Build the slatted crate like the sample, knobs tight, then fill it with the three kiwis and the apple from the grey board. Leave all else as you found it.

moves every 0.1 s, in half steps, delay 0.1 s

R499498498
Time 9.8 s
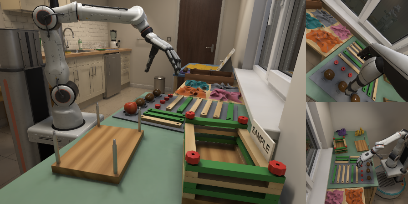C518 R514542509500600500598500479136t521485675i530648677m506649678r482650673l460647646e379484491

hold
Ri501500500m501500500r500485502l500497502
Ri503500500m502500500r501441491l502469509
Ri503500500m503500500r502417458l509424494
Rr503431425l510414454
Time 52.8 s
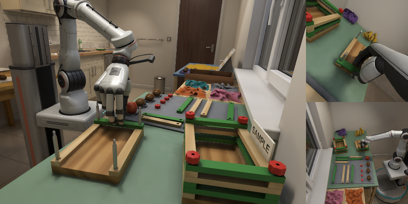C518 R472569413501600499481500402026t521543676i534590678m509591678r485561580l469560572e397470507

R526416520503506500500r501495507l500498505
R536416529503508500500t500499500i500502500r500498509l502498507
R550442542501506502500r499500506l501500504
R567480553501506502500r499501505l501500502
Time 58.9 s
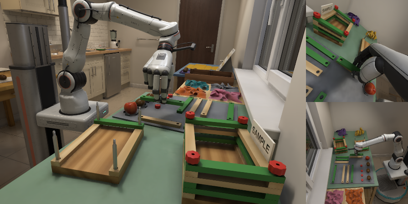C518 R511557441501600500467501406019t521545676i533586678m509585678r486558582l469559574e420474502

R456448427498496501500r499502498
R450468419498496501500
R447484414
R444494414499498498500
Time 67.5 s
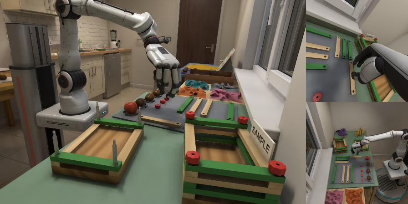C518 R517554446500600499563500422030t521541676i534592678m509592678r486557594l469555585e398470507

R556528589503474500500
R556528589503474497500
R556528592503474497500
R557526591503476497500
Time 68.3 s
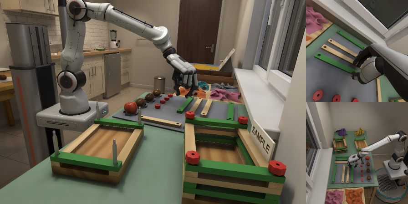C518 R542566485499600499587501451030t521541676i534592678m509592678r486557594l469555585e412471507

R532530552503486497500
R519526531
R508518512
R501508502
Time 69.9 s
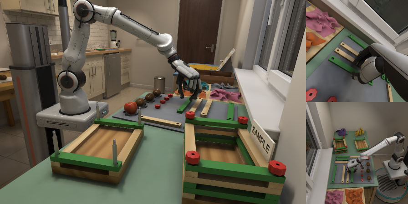C518 R548572494500600500591500458030t521541676i534592678m509592678r486557594l469555585e419473508

R496528501
R497526500
R499522498
R499516498
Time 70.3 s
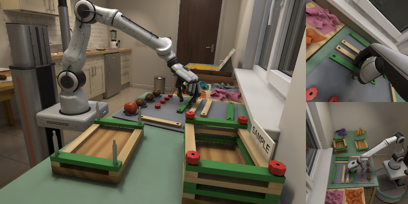C518 R548578494500600500591501458030t521541676i534592678m509592678r486557594l469555585e420474508

R499508498
hold
Rm500501500
hold
Rt500502501i500497500m500497500
Rt500504501i500495500m500495500
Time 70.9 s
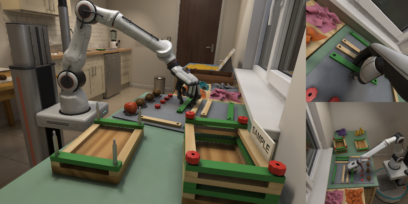C518 R548580494500600501591500458029t521541676i534592678m509592678r486557594l469555585e421474508

Rt500505500i500495500m500495500
Rt500507500i500495500m500494500
Rt500503499i500499500m500499500
Rt502516496i498494498m500494497r500500498l501501498
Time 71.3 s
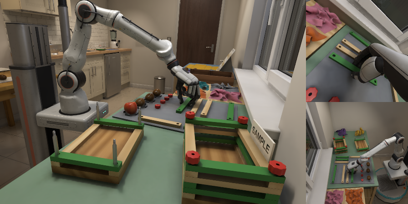C518 R548580494500600501591501458023t521542678i534587679m509587679r486557594l469555585e421474508

Rt503530489i497487495m499488493r500500496l501501496
Rt505540484i497482493m499482491r500500496
R497500497t504539485r500500496l501501496
R494484490i497481493r500500496l501501497
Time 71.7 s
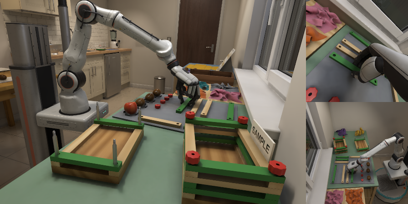C518 R548580494500600501591501458019t521545676i533586678m509586677r486557590l470556581e421474508

R486466478r500500496l501501497
R471450451500498500500r500501496l500501497
R457452426500496500500
R451456413500494500500r500501496l500501497
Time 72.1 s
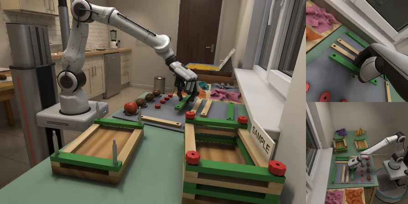C518 R544573486500600500591500459019t521545677i533586678m509586677r486557585l470558577e417473507

R448462410500494500500
R446464407500496500500r499501497l500501497
R447466408498496501500
R447464408498494501500r499502498
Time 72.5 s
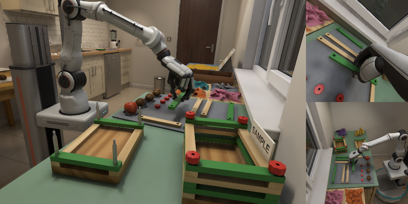C518 R532565467500600501593500463019t521545677i533586678m509586677r486558581l469559573e407471505

R448466410498494501500
R448466410498496501500
R447466408498496501500r500502499
R447466408500494503500
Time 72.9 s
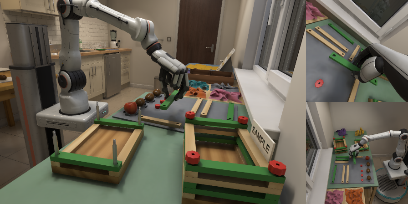C518 R521558447501600501594500467019t521545677i533586678m509586677r486560580l469559573e402470505

R447466408500494503500
R448468410498494501500
R448470410498496501500
R447472406498496501500
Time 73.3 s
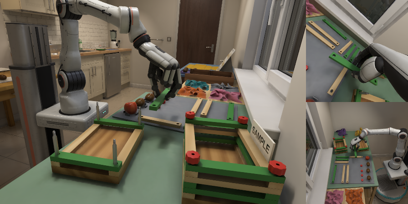C518 R510550427500600500596500471019t521545677i533586678m509586677r486561580l469559572e402470502

R444480405498494501500
R446486407
R446492407500496503500
R446496404501494502500
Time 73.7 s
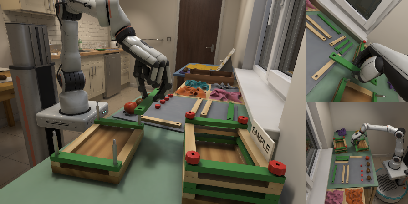C518 R498546407500600500597500475019t521545677i533586678m509586677r486561580l469559572e404471494

R447500406500494500500
R452504417
R459508432498498501500
R472512455
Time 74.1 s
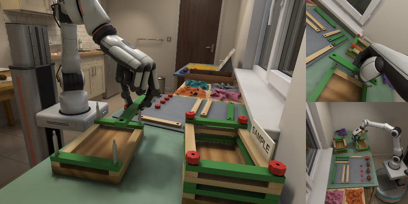C518 R488547388500600501598500479019t521545677i533586678m509586677r486561580l469559572e407475482

R483514475
R493508492
R499500498
hold
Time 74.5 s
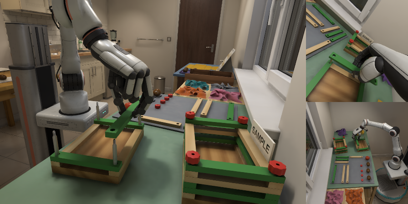C518 R484550382500600501598500479019t521545677i533586678m509586677r486561580l469559572e407477477

hold
hold
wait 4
R500498506
hold
